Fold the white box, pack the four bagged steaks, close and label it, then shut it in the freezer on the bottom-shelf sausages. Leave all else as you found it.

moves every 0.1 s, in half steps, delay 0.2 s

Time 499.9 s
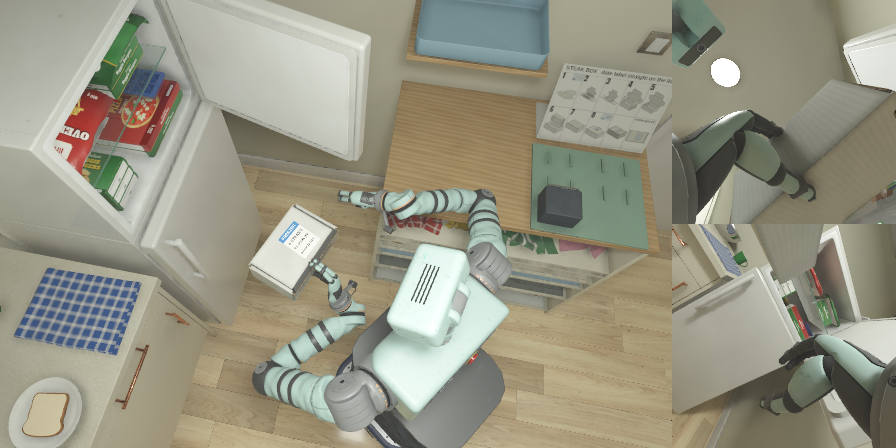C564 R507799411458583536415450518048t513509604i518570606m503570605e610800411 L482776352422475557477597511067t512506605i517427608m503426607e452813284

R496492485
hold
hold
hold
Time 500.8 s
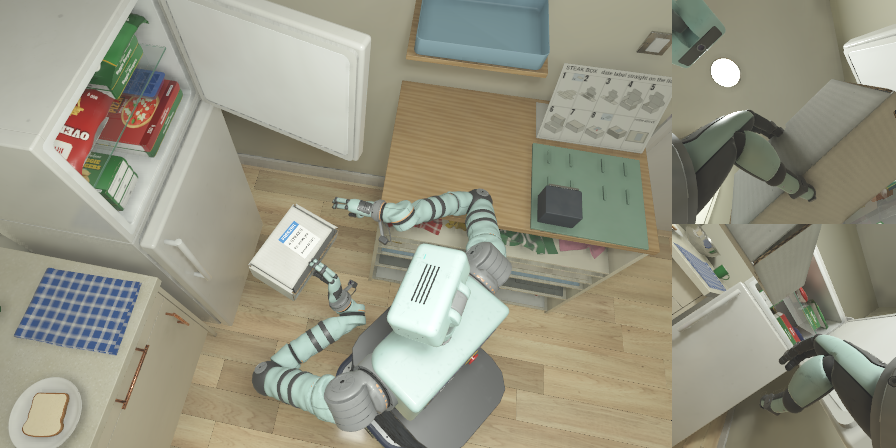C564 R504798406451581533421443521048t513509604i518570606m503570605e609804410 L482777352422475557477597511067t512506605i517427608m503426607e452814284

Re458584436 Li500513500m500510499
Re452580428
Re444572422
Re437562417
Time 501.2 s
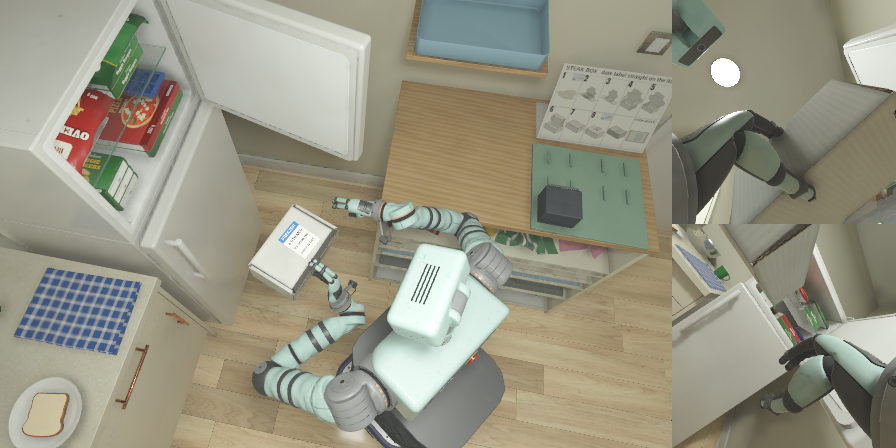C564 R504798406451581532420443521048t513509604i518570606m503570605e600822396 L482777352422475557477597511066t512506605i517428608m503426607e452813284

Re432552414
Re429540413
Re448522439
hold
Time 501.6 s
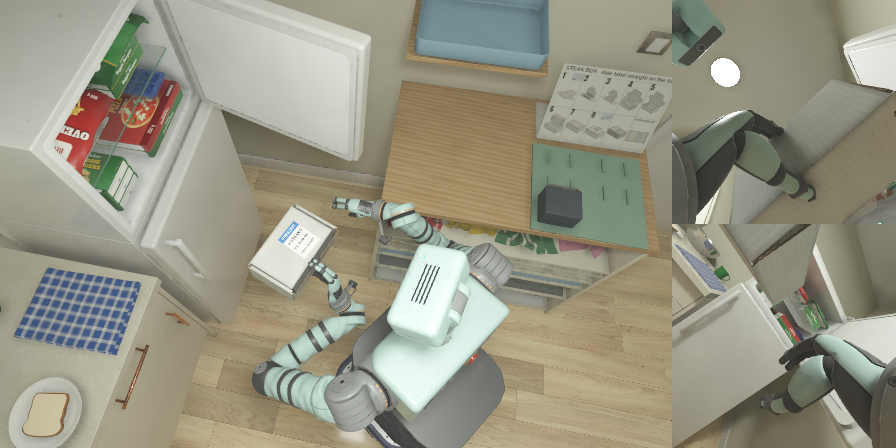C564 R504798406451581533420443520048t513509604i518570606m503570605e586834377 L482777352422475557477597511066t512506605i517428608m503426607e452813284

hold
hold
B503500501
B511500504
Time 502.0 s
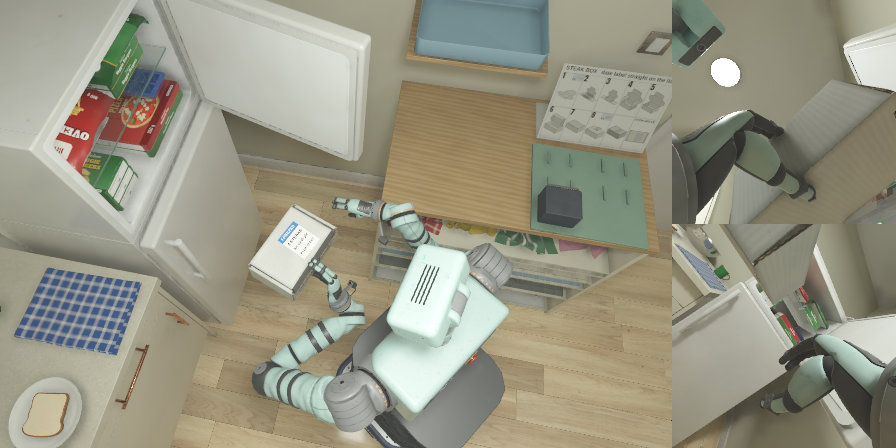C564 R504798406451581533421443521048t513509604i518570606m503570605e584834374 L482777352422475557477597511066t512506605i517428608m503426607e452813284

B521500507
B531500510
B541501514
B549501517
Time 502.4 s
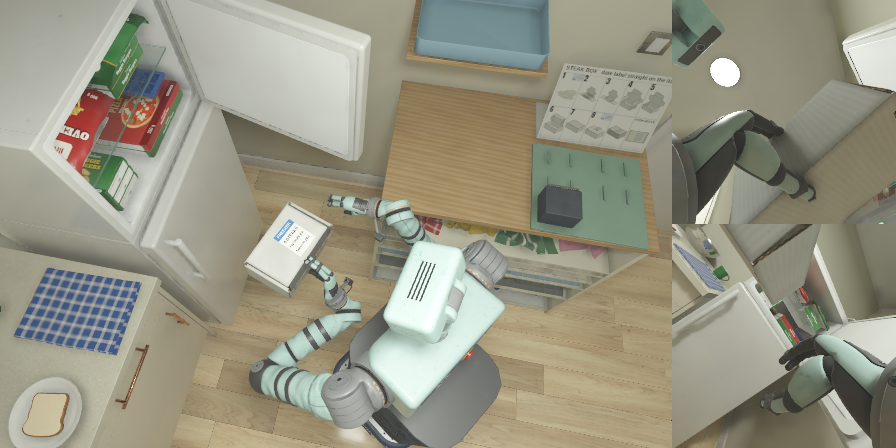C564 R496797410450580532420443519048t513509604i518570606m503570605e576834381 L476776356421474556476597511066t512506605i517428608m503426607e446813288

B555501519
B560502520
B563502521
B565501522
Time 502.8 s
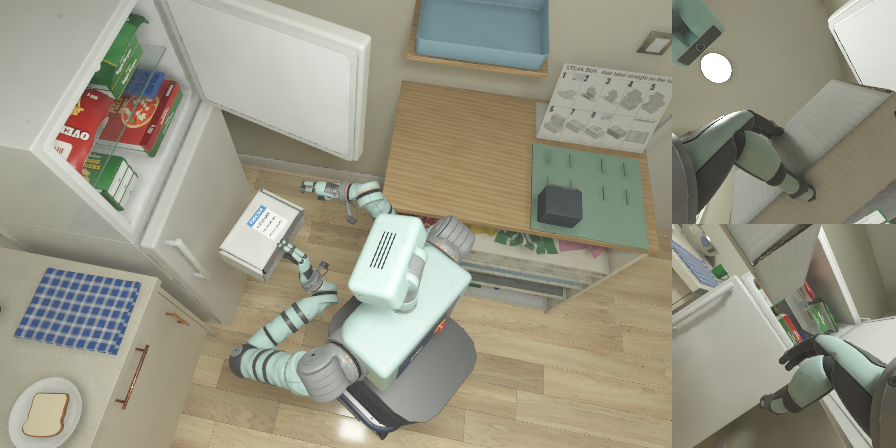C564 R472798424448581529419443515048t513509604i518570606m503570605e555834399 L455777369418475551476597509066t512506605i517428608m503426607e430813299

B565501522
B563502521
B558502520
B552501518
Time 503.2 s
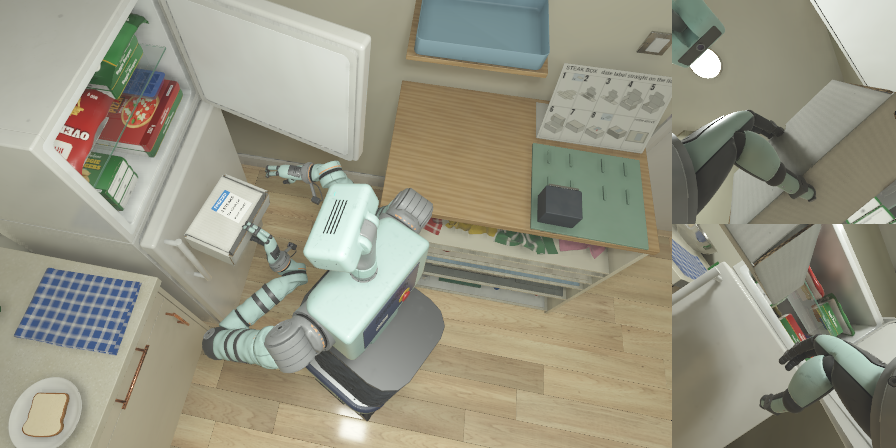C564 R444798439447581525418443509048t513509604i518570606m503570605e528834419 L430777383414475545476597507066t512506605i517428608m503426607e410813310

B545501515
B537501512
B528500509
B518500506
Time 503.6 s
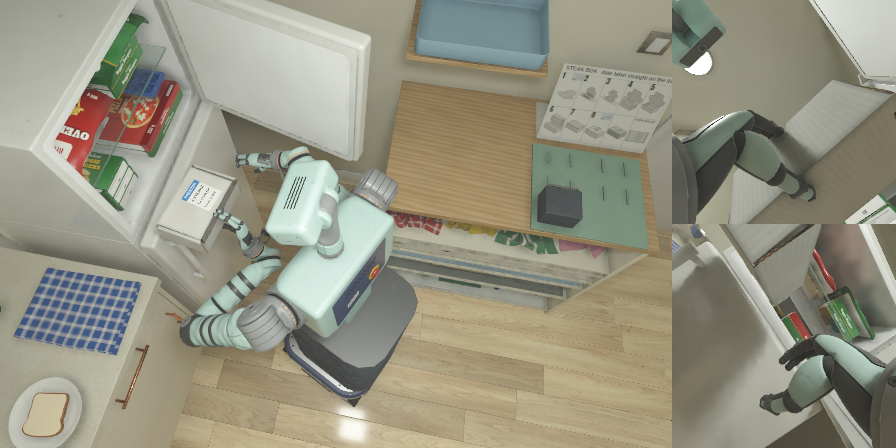C564 R422798447445581523418443505048t513509604i518570606m503570605e508835431 L411777391412475541475597506066t512506605i518428608m503426607e395814318

hold
hold
hold
hold
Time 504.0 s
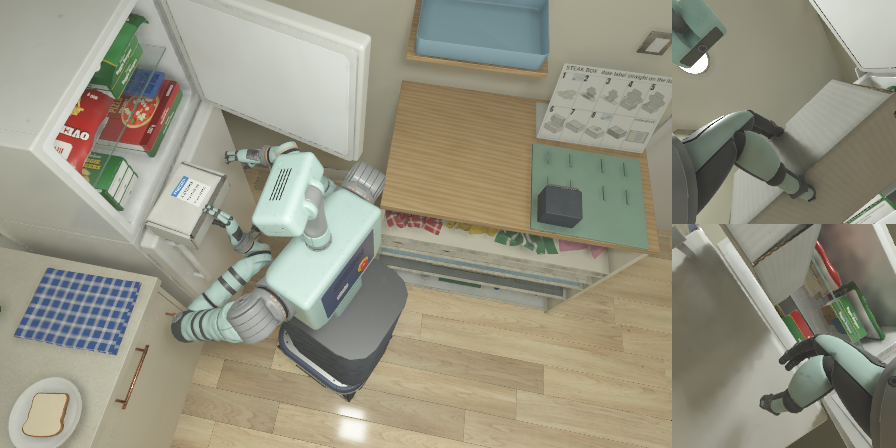C564 R418798449445581522418443504048t513509604i518570606m503570605e503835434 L408777392412475540475597506066t512506605i518428608m503426607e392814319

hold
hold
hold
hold
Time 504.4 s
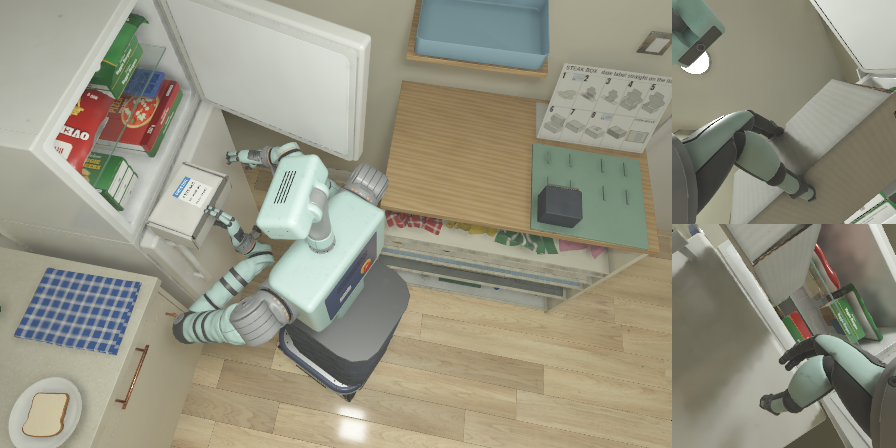C564 R418798449445581522418443504048t513509604i518570606m503570605e503834434 L408777392412475540475597506066t512506605i518428608m503426607e392813319

hold
R500484503492502506500t500506500i500495500m500494500e499494514
R493472511483506511500t500511500i500489500m500489500e496488527
R490460516479510515500t500512500i500488500m500488500e488486526
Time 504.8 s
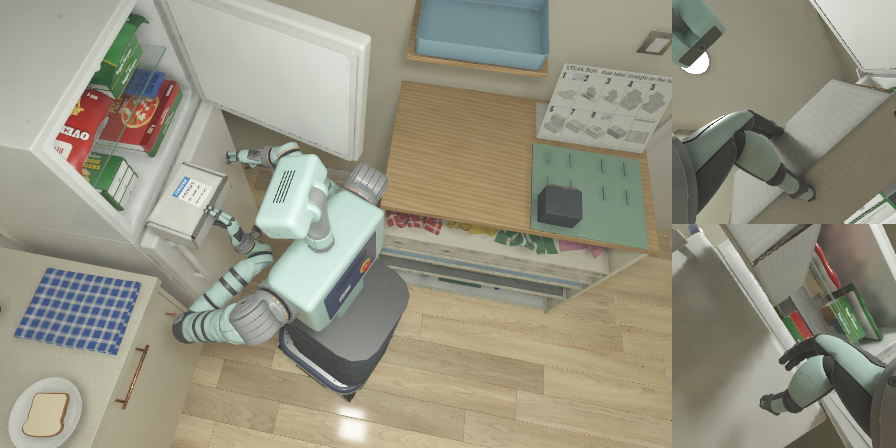C564 R418796449444580521419442506047t513510604i517569606m503569605e503834435 L408777392412475540475597506066t512506605i518428608m503426607e392813319

R489452518474510519500t500502500i500497500m500498500e486484527 L500496500
R489450515473510520500t501510498i500494498m500497499e479486515
R490450516473512520500t500501500i500497500m500497500e478488514
R489450515471512522500t500503500i500496500m500495500e480486517
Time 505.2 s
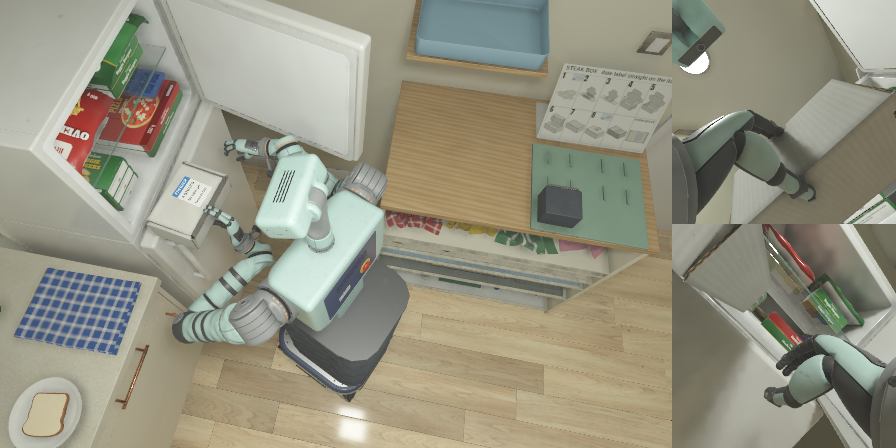C564 R415787453435575510428435524029t513519604i518560605m503561605e500831441 L408777392412475540475597506066t512506605i518428608m503426607e392813319

R487450516471512522500t500502500i500499500m500499500e474486509
R484448519473512520500t501518495i500489497m500494498e473484512
R477448519474512522500t500501500i500499500m500499500e471480512
R458448522478510521500t501509498i500493499m500496499e457476508
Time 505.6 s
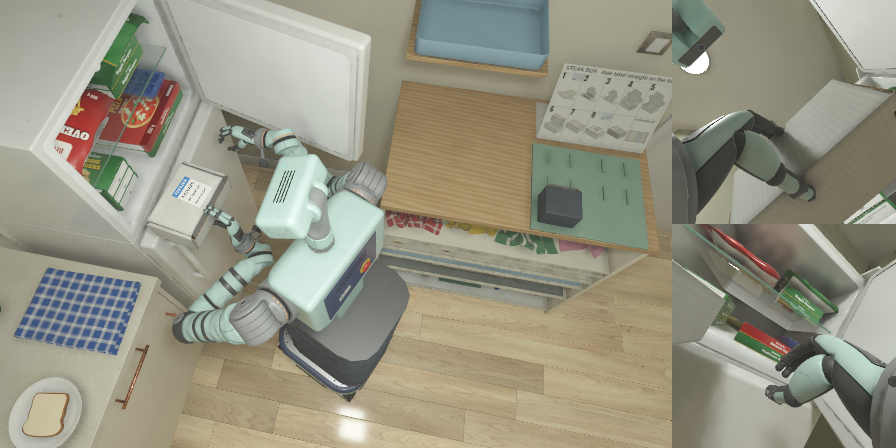C564 R411776457425566500441433545018t513525604i517554605m503556605e494827444 L408777392412475540475597506066t512506605i518428608m503426607e392813319

R438448526481508518500t499492502i500505501m500502501e454464520
R427448528486506517500i500504501e450458521
R424448528487506516500e447458511
R423450526487506516500e453452519
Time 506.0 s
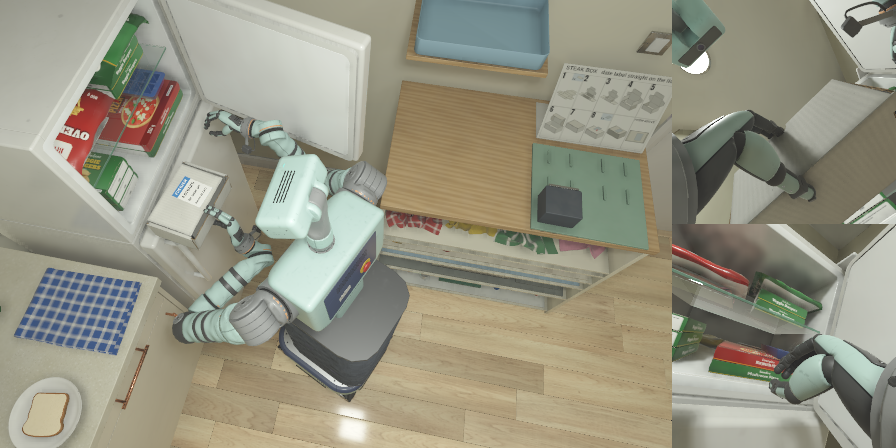C564 R397765463416555496454434559015t513527604i518553605m503555605e484820447 L408777392412475540475597506066t512506605i518428608m503426607e392813319

R425450527489506518500e455452515
R438456523490506516500e457460502
R452466517492504512500e463470497
R475480508e478484495
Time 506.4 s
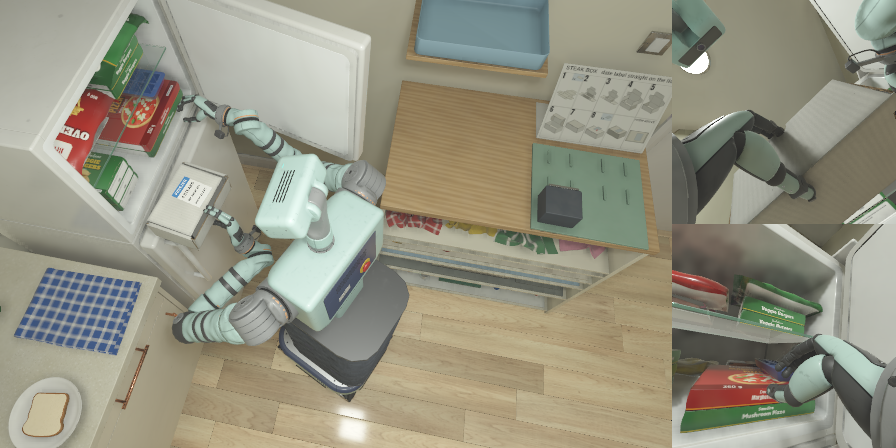C564 R380755469411544494464435567020t512523604i518556605m503556605e473809450 L408777392412475540475597506066t512506605i518428608m503426607e392813319

R496492501e492496496
Re499498498
hold
hold
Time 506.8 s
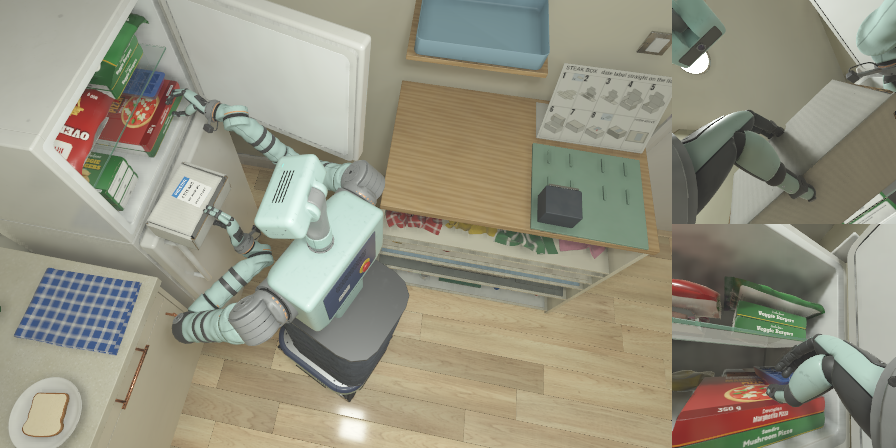C564 R377752470409542494466436568020t512523604i518556605m503556605e471807449 L408777392412475540475597506066t512506605i518428608m503426607e392813319

hold
R503498500
R504498502
hold
hold
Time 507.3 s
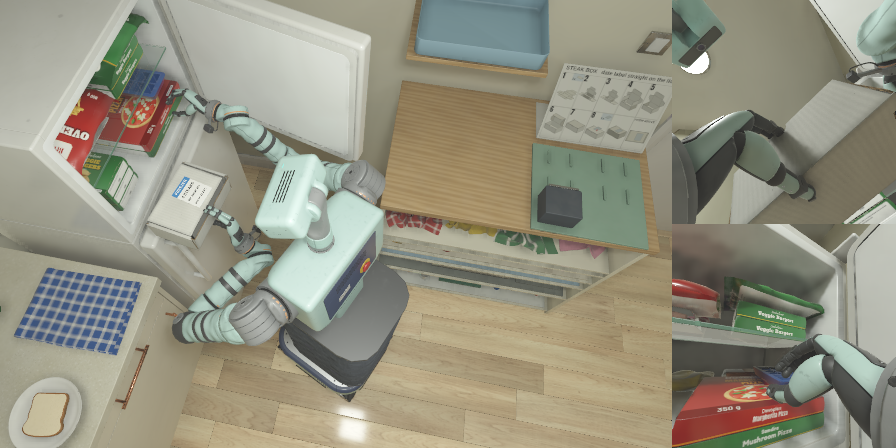C564 R377753470409542494466435568020t512523604i518556605m503556605e471807449 L408777392412475540475597506066t512506605i518428608m503426607e392813319

hold
R487496498498502501500e496490508
R469498497e493478514
R453500498500502500500e481474503
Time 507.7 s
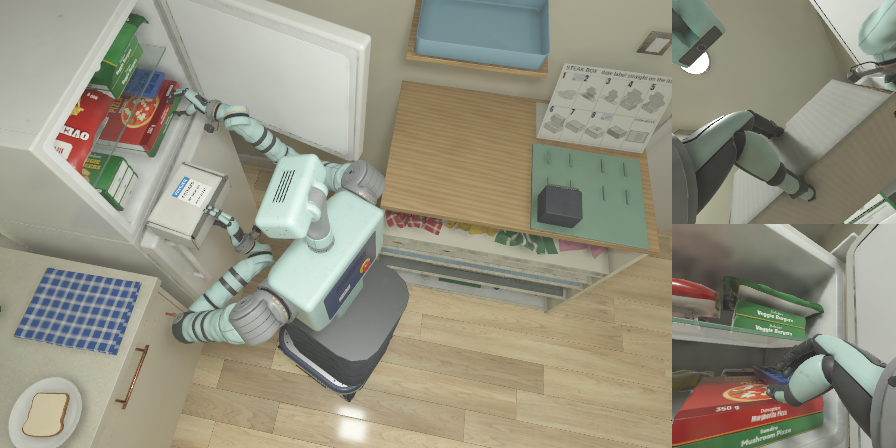C564 R376753470409542495467436569020t512523604i518556605m503556605e471807450 L408777392412475540475597506066t512506605i518428608m503426607e392813319

R445498497500504500500e471472493
R441498495498504501500e472466498
R440498494498504501500e473460502
R442498497e474454504
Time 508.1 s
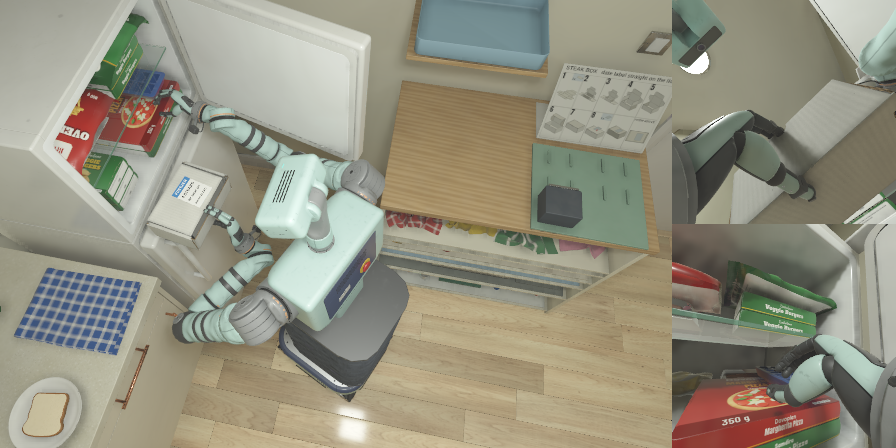C564 R363753470409542496468436570020t512523604i518556605m503556605e466800450 L408777392412475540475597506066t512506605i518428608m503426607e392814319

R442498497498504501500e472454498
R442498497e469450495
R442500497498504501500e467448486
R442498497498504501500e462446474
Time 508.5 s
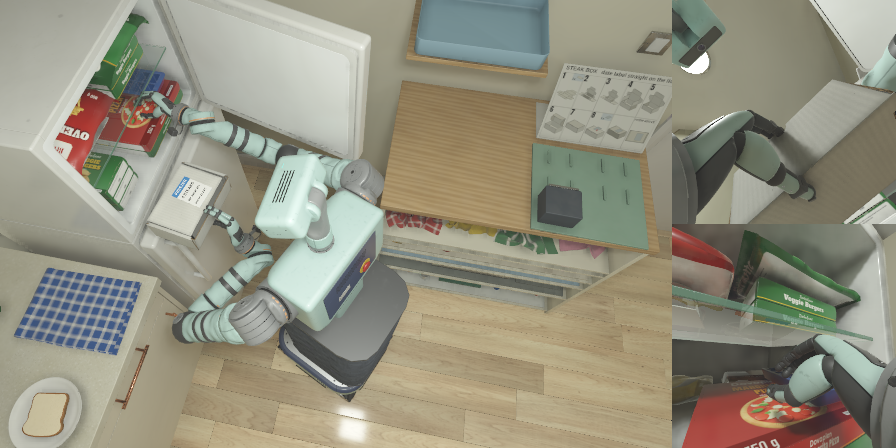C564 R349754469409541498470437571020t512523604i518556605m503556605e459790450 L408777392412475540475597506066t512506605i518428608m503426607e392814319

R444496495498504501500
R452498496
R465496496500502500500
R485496497
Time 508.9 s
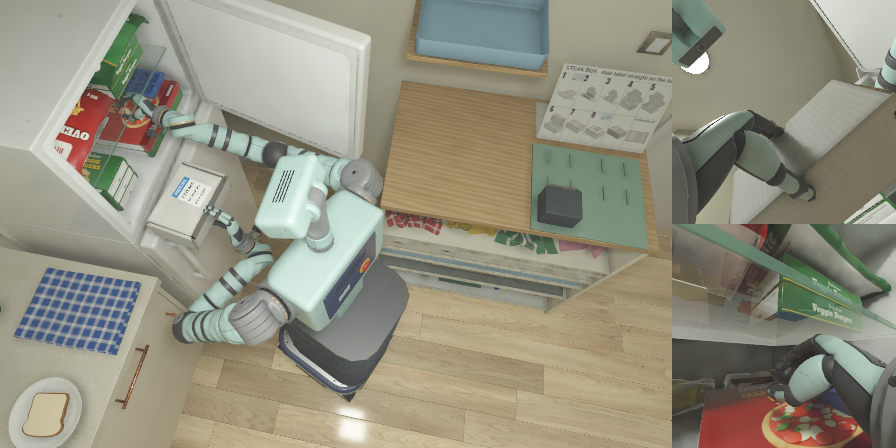C564 R336754469409540500472437573020t512523604i518556605m503556605e451778443 L408777392412475540475597506066t512506605i518428608m503426607e392813319

hold
hold
hold
R504498499
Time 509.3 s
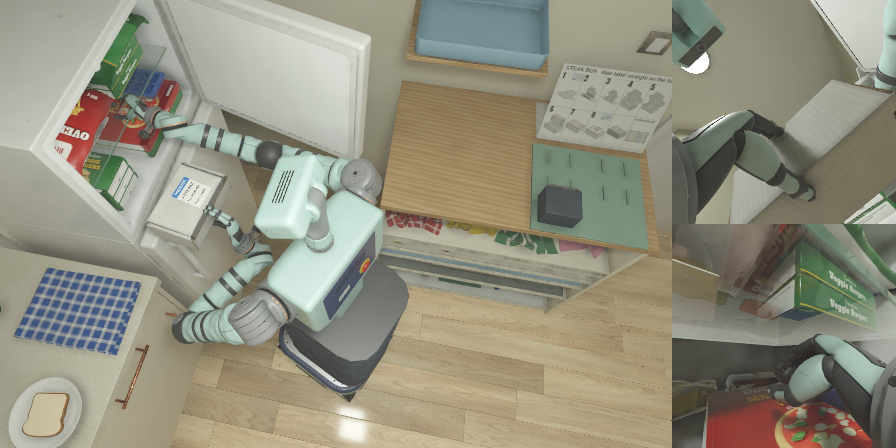C564 R333754469409541501473437573020t512523604i518556605m503556605e450775441 L408777392412475540475597506066t512506605i518428608m503426607e392813319

R516498494
R539496488
R565496481503500500500
R587496476504500499500e549572540
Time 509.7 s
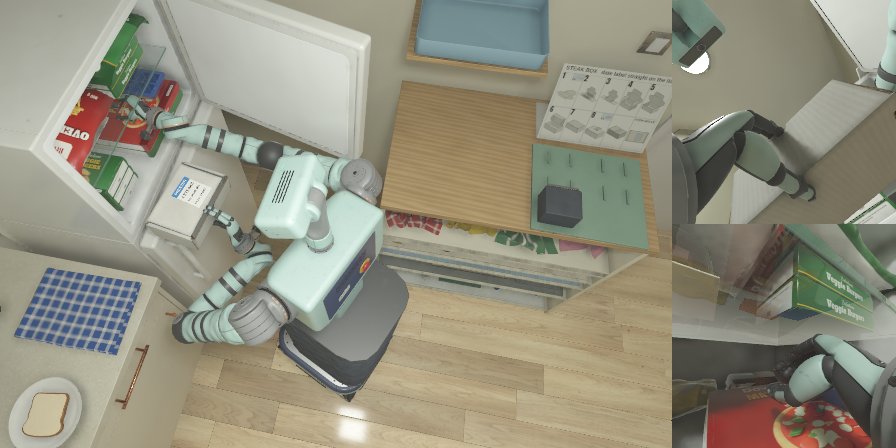C564 R337754468409541501473437573020t512523604i518556605m503556605e452780443 L407777392412475540475597506066t512506605i518428608m503426607e392813319

R599498471504500499500e556566542
R599500468503500497500e552562527
R596498468503500497500
R595500469504500499500
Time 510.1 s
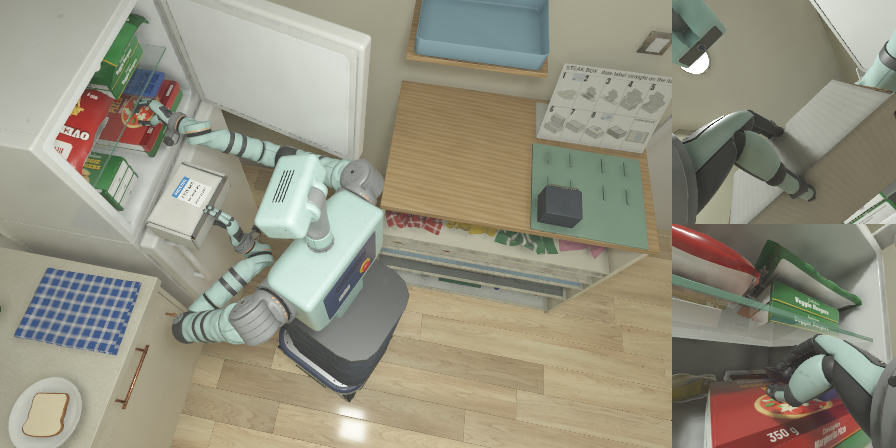C564 R357755462409542503473435571020t512523604i518556605m503556605e463796450 L408777392412475540475597506066t512506605i518428608m503426607e392813319

R594502478504504499500
R589506490505512496500e536542499
R582512507503522497500e529538491
R578516521503530497500e524538482
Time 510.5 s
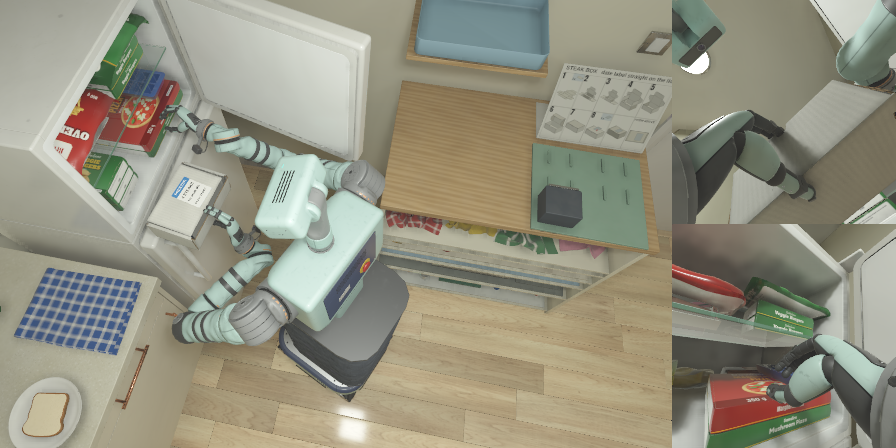C564 R377756458410543508475434570020t512523604i518556605m503556605e472808450 L408777392412475540475597506066t512506605i518428608m503426607e392813319

R574518526502536496500e520536478
R573520530503538497500
R571520531503538497500e525526489
R571518534503536497500e525520495
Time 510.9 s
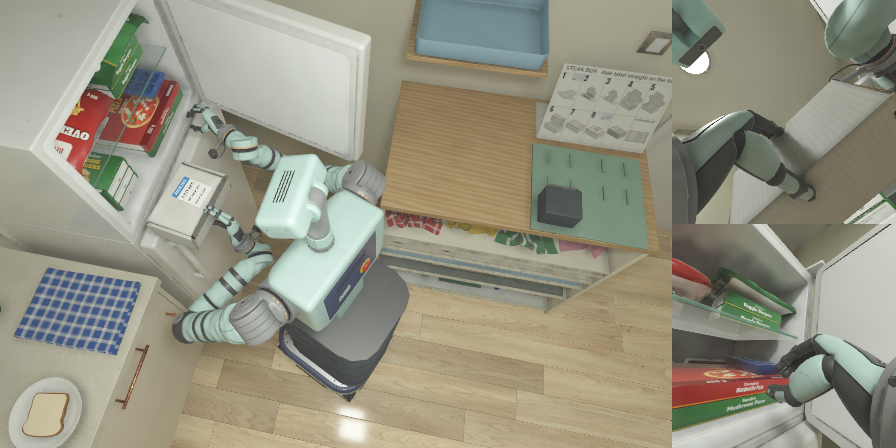C564 R394761465416544531491432573020t512523604i518556605m503556605e478816446 L408777392412475540475597506066t512506605i518428608m503426607e392813319

R567514535502532499500e523518496
R559508539502528499500e518514500
R555502543502524499500e517510504
R553502544500522500500e518508506 Lt503466501i498513500m501510499
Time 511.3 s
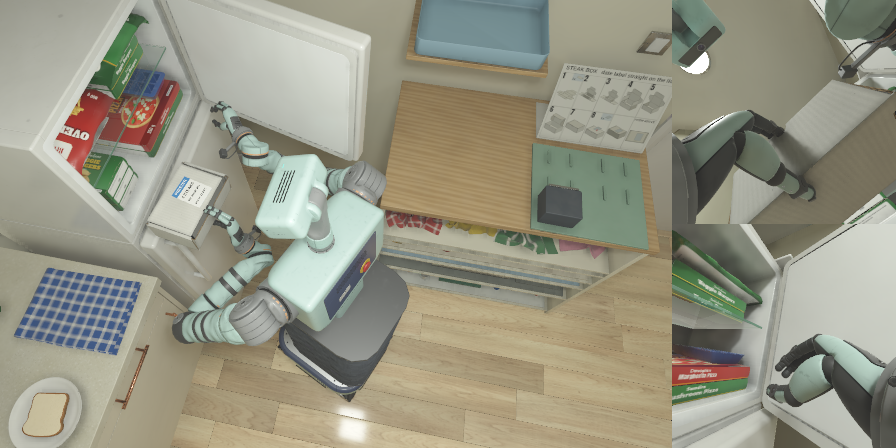C564 R408764474426544550508431572020t512523604i518556605m503556605e483820446 L408777392412475540475597506066t512506605i518428608m503426607e392813319

R546500539500518500500e518504509
R532498531500512500500e513500510
R518498524500508500500e509498508
R510498521e508496509
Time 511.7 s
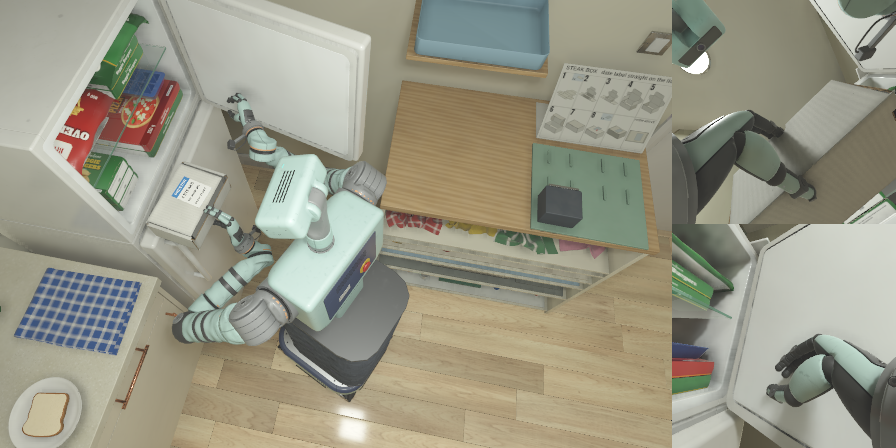C564 R417765483433545559517431571020t512523604i518556605m503556605e487822448 L408777392412475540475597506066t513506605i516428608m503426607e392813319

R508498525e508496512
R508498528498502501500e508496512
R508498528498502501500
R508498525m499502501
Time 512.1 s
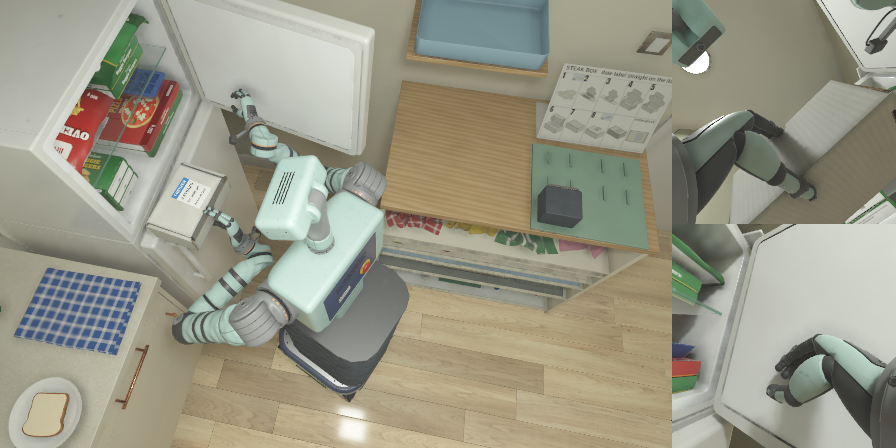C564 R419765487435545561519431570019t512523604i518556605m504554605e489821450 L408777391412475540475597506066t513506605i516428608m503426607e392813319

R509498523
R507498523500502500500m499502501 Lt501466501
R505498522m500503500
R506496519
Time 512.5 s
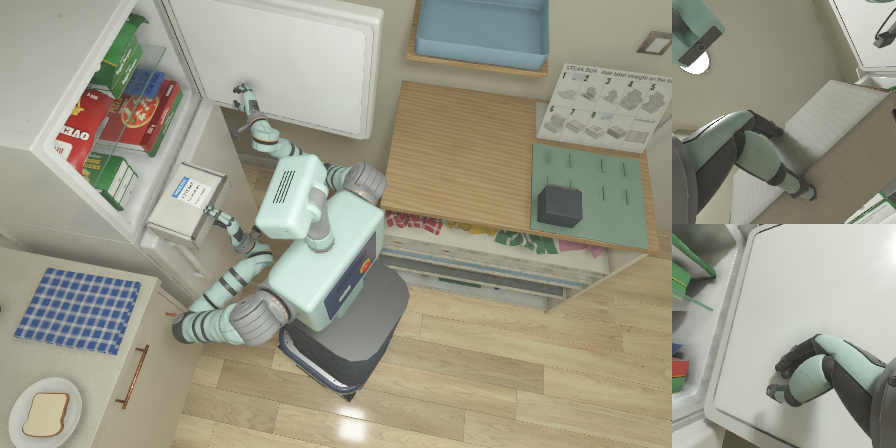C564 R420765492435544562519431570019t512523604i518556605m503554605e491820452 L408777392412475540475597506066t513506605i516428608m503426607e392813319

R505498512
R502498506m500505501
hold
hold
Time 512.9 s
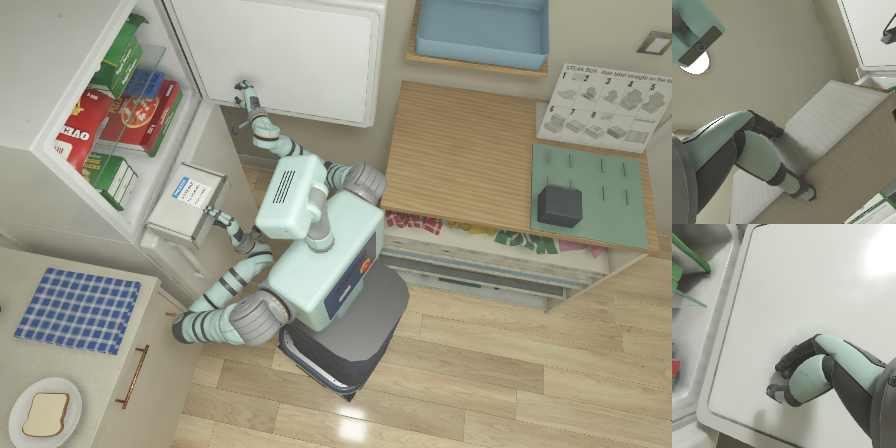C564 R420765495436545562520431570020t512523604i518556605m503555605e491820453 L408777392412475540475597506066t513506605i516428608m503426607e392813319

Rm500503501 Lt500466501i500513500
R499486493499498498500
R490468482500492494500
R478450471504486492500m500499500e468470514
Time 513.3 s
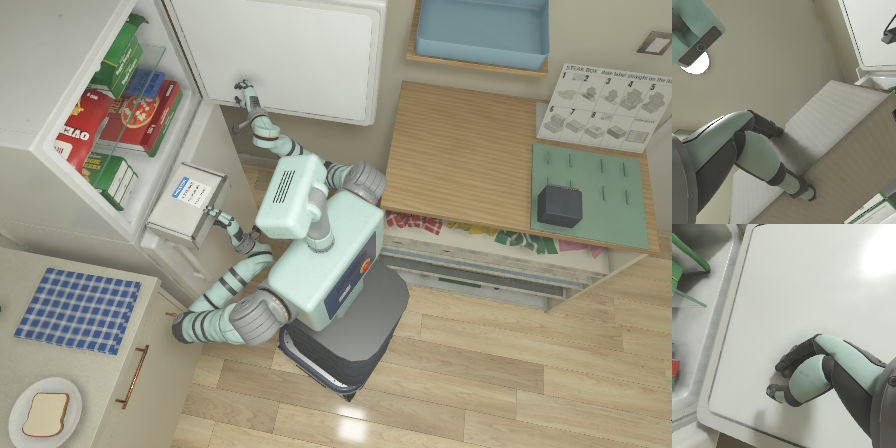C564 R420764495435545561519431570021t512523604i518556605m503558605e490820453 L408777392412475540475597506066t512506605i517428608m503426607e392813319

R471434459502480490500m500498500e453458516
R466426453502476487500e444450511
R464424454504474486500e443446507
R464428460505474488500e451442510
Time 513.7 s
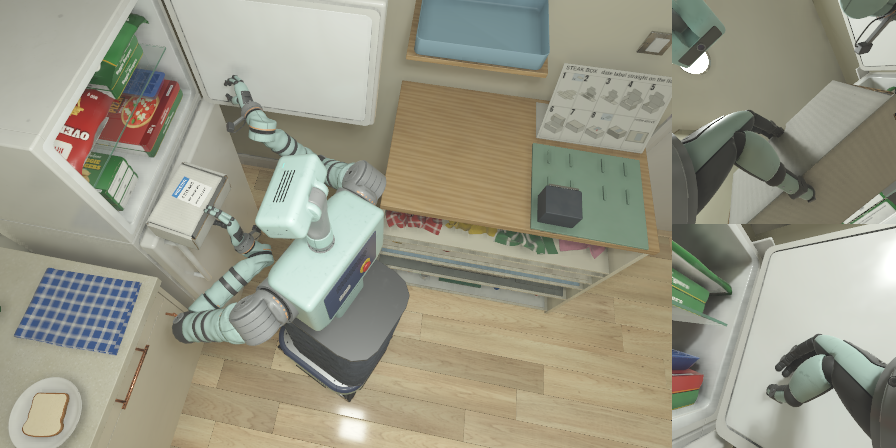C564 R413752487431549553503429570020t512523604i518556605m503557606e480811455 L408777392412475540475597506066t512506604i517428608m503426607e392813319

R460434468505470488500 L503494500
R457438474507468489500 L506484513
R457438477507468489500 L508468535500498503500
R458440478507468489500 L511454551500496503500
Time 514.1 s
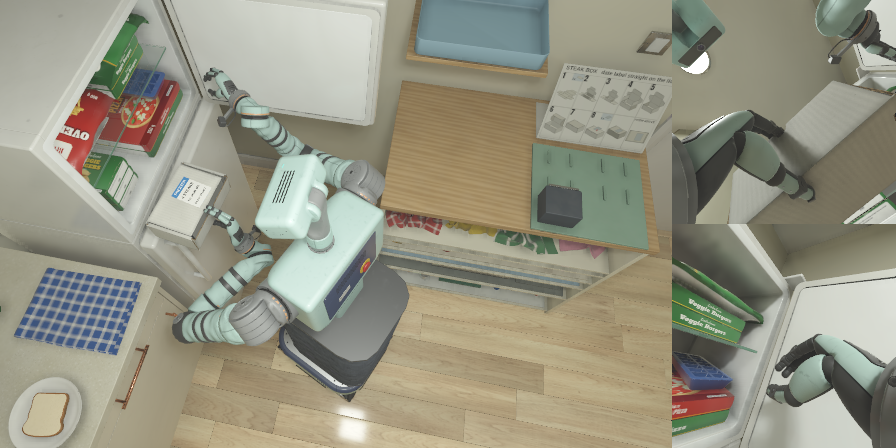C564 R403738479426554540481427565020t512523604i518556605m503556606e470798457 L408776393412475540475597506066t511506604i517428608m503426607e392813321

R458440478505466490500 L514448556500496503500
R457440477507466489500 L514450559500496503500e516492565
R457440477507468489500 L509452558500496503500e518490561
R461444478505470490500 L501460557500496503500e509478558
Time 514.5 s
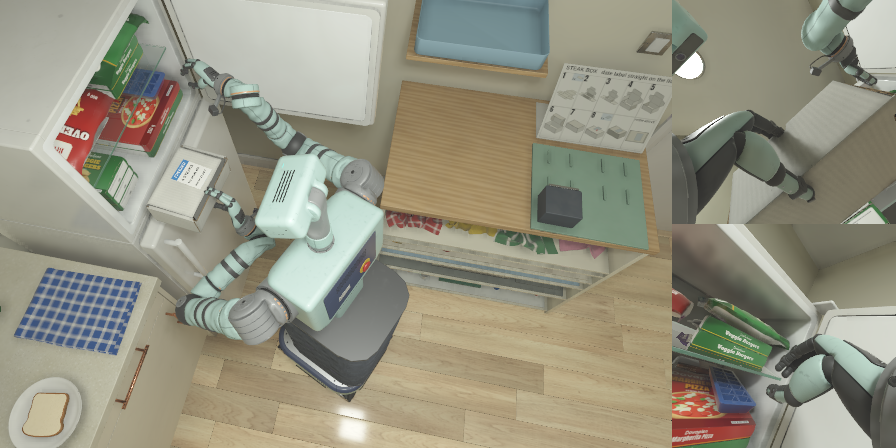C564 R393725473424560523459427554020t512523604i518556605m503556606e465783460 L410766406410475537475597504066t511506604i517428608m503426607e394812335

R466450479505474493500 L491472560500496503500t503466501e503468553
R476464484503482495500 L485480563501496502500e500464550
R489482493 L482480562501496502500e502464548
R499494498500498500500 L481482564e505464546
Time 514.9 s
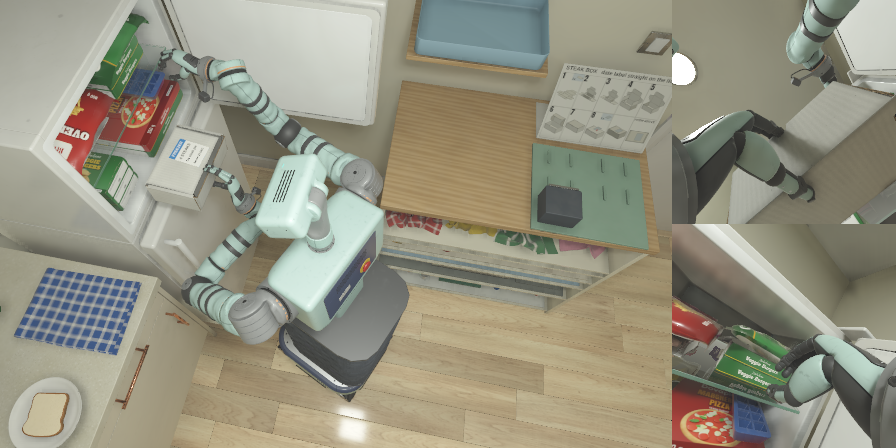C564 R385716469425565511445428543020t512523604i518556605m503556606e461770460 L407760420409475533475597504066t512506605i517428608m503426607e396807347

L481482564498498501500e506462545
L482482562500496500500e509460545
L482482562500496500500e512454548
L483482557e508450543
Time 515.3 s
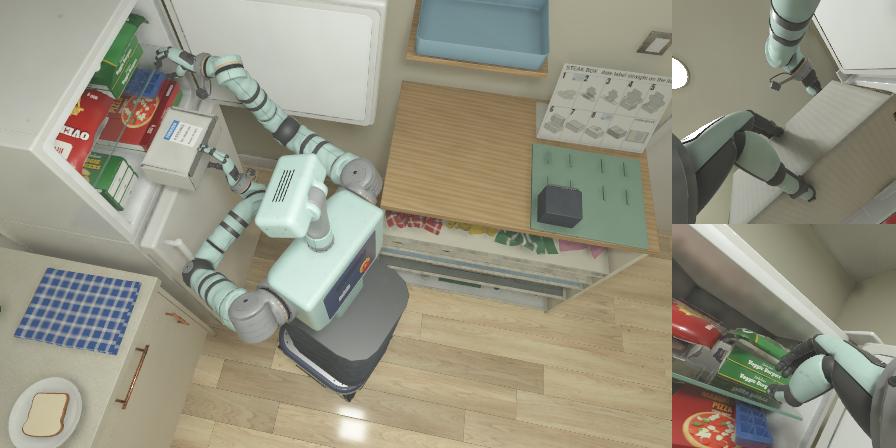C564 R384715469425565511444429542020t512523604i518556605m503556606e461770460 L402758434408476530476597502066t512506605i517428608m503426607e399799358

L485484544500498503500e507460533
L491488526e508476522
L496492508e502488509
Le498494504
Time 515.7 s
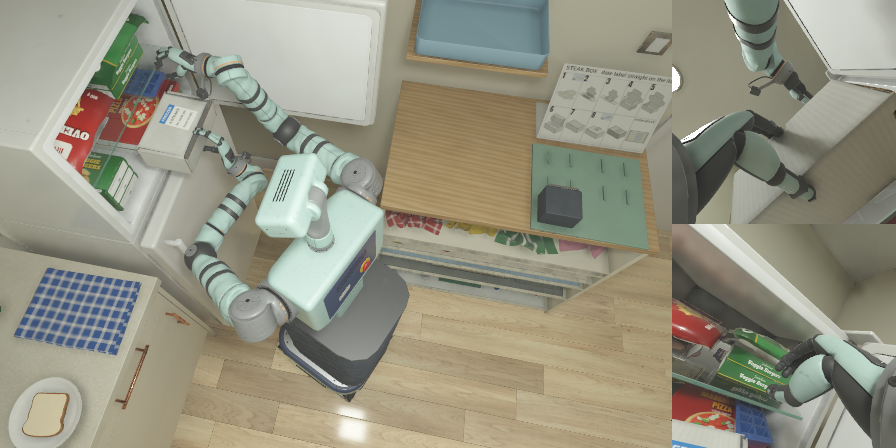C564 R384715469425565511444429542020t512523604i518556605m503556606e461770460 L399755445407476528476597502066t512506605i517428608m503426607e401792365

L502496496501500502500
L502494496
hold
hold
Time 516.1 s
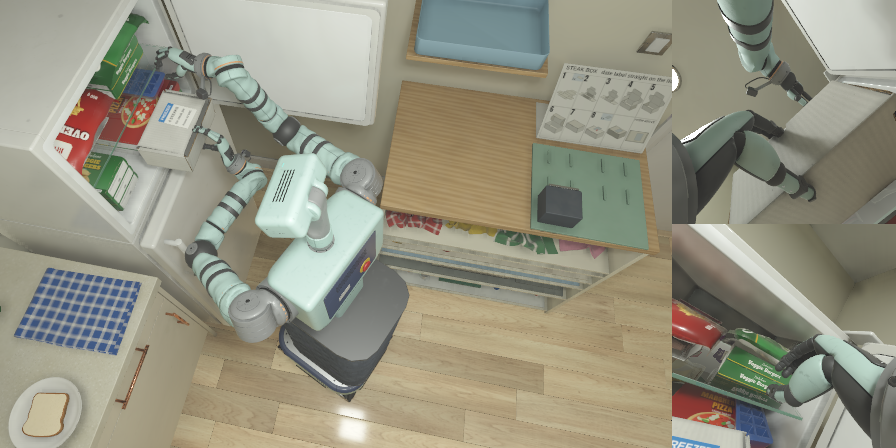C564 R384715469425565511444428542020t512523604i518556605m503556606e461770460 L399755445407477528476597502066t512506605i517428608m503426607e401791366

hold
R502494493 L497496497
hold
L499496496
hold
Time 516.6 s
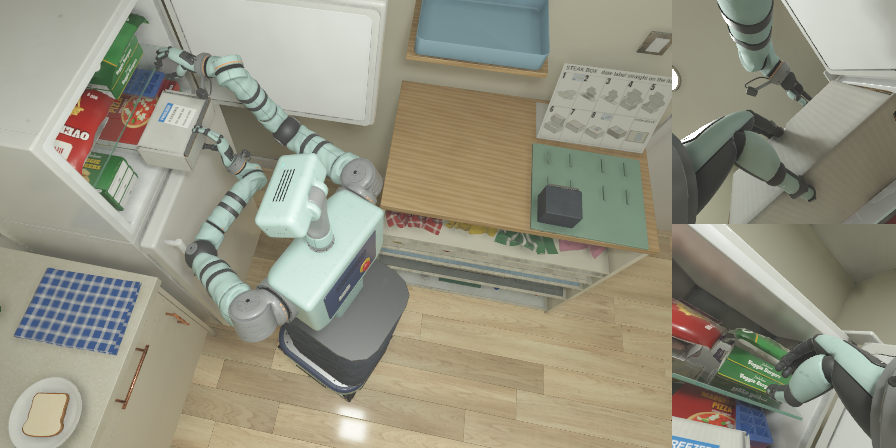C564 R384715469425565511444429542020t512523604i518556605m503556606e461770460 L398755445407477528476597501066t512506605i517428608m503426607e401791365

hold
hold
L489494499
L474496504
L464496507498502501500
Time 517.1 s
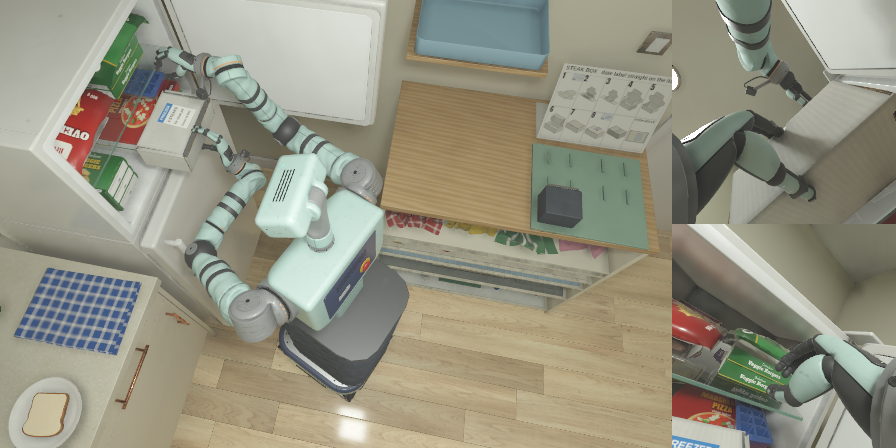C564 R384715469425565511444429542020t512523604i518556605m503556606e461770460 L398756445407477528476597502066t512506605i517428608m503426607e401791365

L455496509e482474497
L450496509e483474499
L450496509e489478499
L451496507e490480501
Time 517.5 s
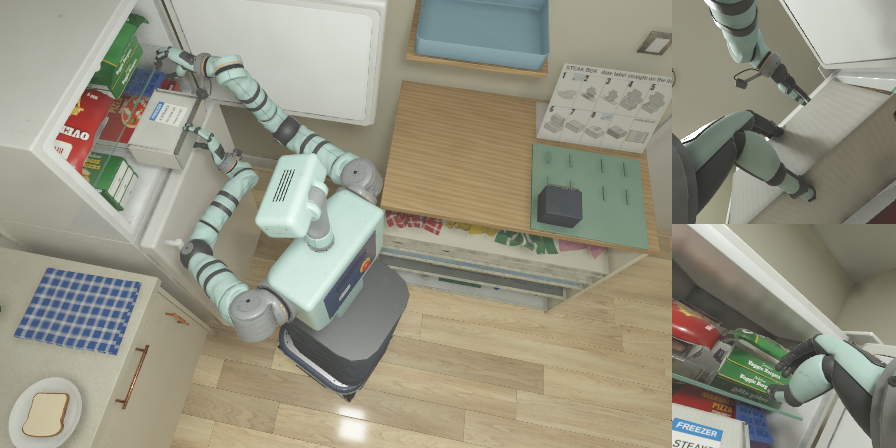C564 R384715469425565511444429542020t512523604i518556605m503556606e461770460 L389756448407478529477597501066t512506605i517428608m503426607e397787364

L453496506e493480501
L453496506500500500500e494482502
L453494506
L451496507
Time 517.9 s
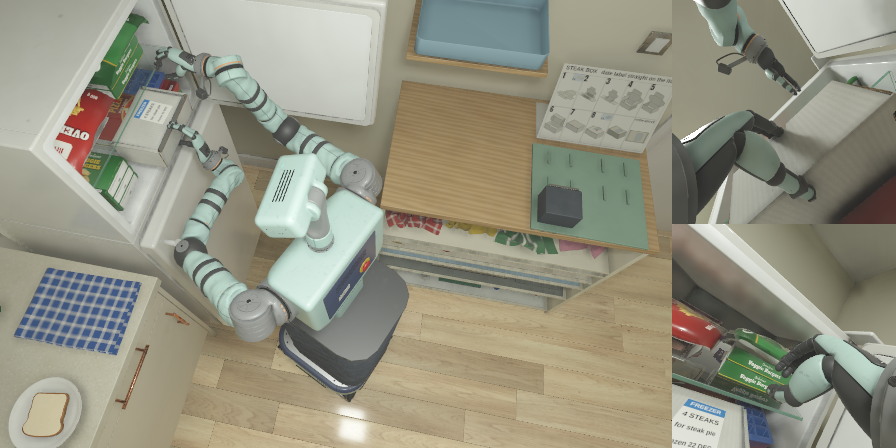C564 R384715469425565511444428542020t512523604i518556605m503556606e461770460 L377756450407478529477597501066t512506605i517428608m503426607e396783364

L453496506
L464500504
L480502501
L493504498
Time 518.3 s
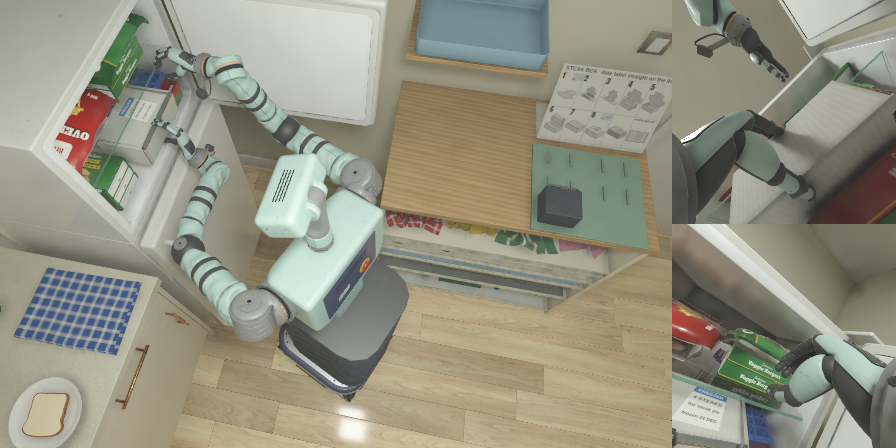C564 R384715469425565511444429542020t512523604i518556605m503556606e461770460 L366757453407478529478597501066t512506605i517428608m503426607e396781365

L500504497
hold
hold
hold
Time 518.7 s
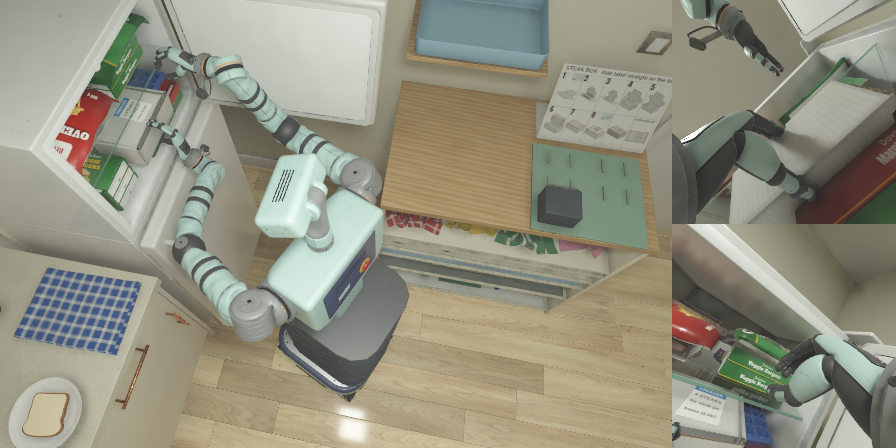C564 R384715469425565511444428542020t512523604i518556605m503556606e461770460 L364758453407478529477597501066t512505605i517428608m503426607e396781366

L502500496499500498500t502475502i499510500m500508499
Lt501492501i500504500m500503500
Lt500501500i500501500m500501500
Lt500502499i500500501m501500500
